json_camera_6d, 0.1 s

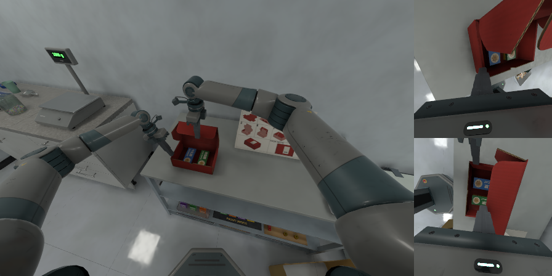R -49 -12 714, 0 70 71, 24 -69 68, 0. L -206 88 798, 42 71 57, 88 -15 -46, 0. Base. Head 0 45. Camera 719, 0 -70 -71
{"right": {"position": [-0.049, -0.012, 0.714], "rotation": [-0.972, -0.167, 0.167, 0.236, -0.691, 0.683], "gripper": 0.000}, "left": {"position": [-0.206, 0.088, 0.798], "rotation": [0.242, -0.689, 0.684, 0.876, -0.148, -0.459], "gripper": 0.000}, "base": [0.000, 0.000, 0.000], "head": [0.002, 0.786]}

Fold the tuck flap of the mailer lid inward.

{"right": {"position": [-0.048, -0.008, 0.723], "rotation": [-0.972, -0.166, 0.168, 0.237, -0.692, 0.682], "gripper": 0.000}, "left": {"position": [-0.206, 0.093, 0.802], "rotation": [0.240, -0.689, 0.684, 0.879, -0.144, -0.454], "gripper": 0.000}, "base": [0.000, 0.000, 0.000], "head": [0.004, 0.786]}
